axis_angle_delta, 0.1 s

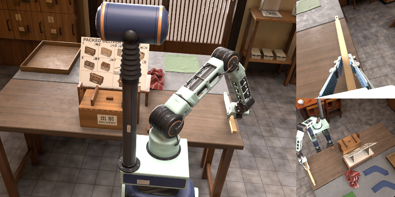R 518 -406 862, 61 -1 -79, -1 -100 0, 23. Base. Camera -884 44 1931, 82 3 -58, 7 -100 5

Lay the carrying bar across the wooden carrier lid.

position: 0.6 1.7 4.9; rotation: 0.00 0.00 -1.00 1.0; gripper: 0.0
base: 0.0 0.0 0.0
